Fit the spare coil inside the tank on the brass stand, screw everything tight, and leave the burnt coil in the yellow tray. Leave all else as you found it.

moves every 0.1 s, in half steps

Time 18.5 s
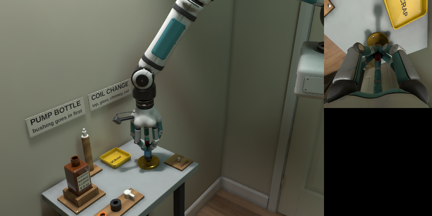C525 R483643472500600500544500590022t500481646i517495646m511516646r488515647l482493646e548501469

R503496501500396500500i488503494
R503496501500396500500r509490494
R503496501500396500500
R502496504500394500500
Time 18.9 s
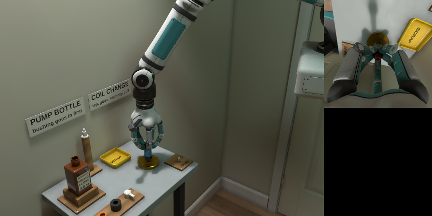C525 R483643472500600500467500594022t500481646i517495647m512515646r489515647l482493646e548501469

R502496504500394500500
R501496502500396500500r508491494l510507494
R501496502500396500500
R501496502500396500500
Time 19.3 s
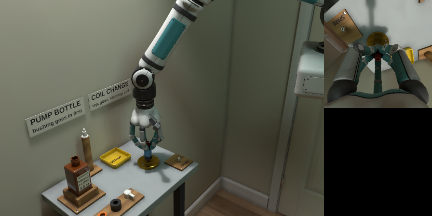C525 R483643472500600500409500542022t500481646i517494647m512515646r489515647l482493646e548501469

R501496502500396500500
R501498502500396500500
R501496502501396502500
R501496502501396502500i487503493m493491495l510507494
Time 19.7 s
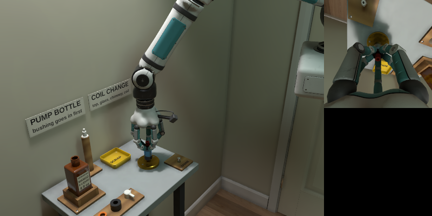C525 R483643472500600500406500465022t500481646i517494647m512515646r489515647l482493646e548501469

R501498502500396500500
R499496503500396500500
R499496503500396500500
R501496502501396502500
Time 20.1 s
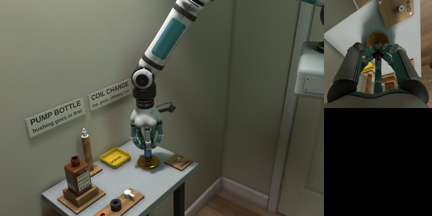C525 R483643472500600500459500409023t500481646i517494647m512515647r490516647l482494646e548501469

R501496502501396502500
R500498500500396500500
R500498500500396500500
R501496502501396502500
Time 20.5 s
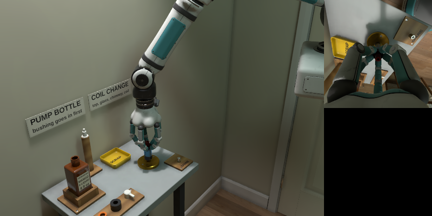C525 R483643472500600500536500407023t500481646i517494647m512515647r490516647l482494646e548501469

R500496500501394502500
R500498500500394500500t500504498i492502496m495494496r504494496l506504496
R501496502500396500500t500501500i499500500m499499500r501499500l501501500
R503496501501410502500t500499500i501500500m501500500r499500500l499500500
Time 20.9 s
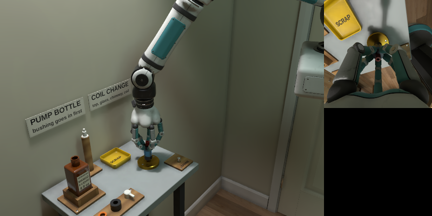C525 R483643472500600500592500460025t500481646i518495647m513516647r489517647l481494646e548501469

R502498499501448502500m501500500
Rt500499499i501499499m501500499r500500499l499500499
Rt500499500m500501500r500501500
Rt500496500i503498500m502503500r498503500l496499500
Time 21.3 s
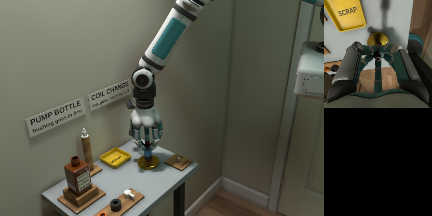C525 R483643472500600500596501473027t500479646i520494647m514518647r488518647l480494646e548501469

Rt500497500i504498500m502503499r498504499
Ri503499500r498503499
Rt500499501i503499500m501502500r498502500
Rt500498501m500501500
hold
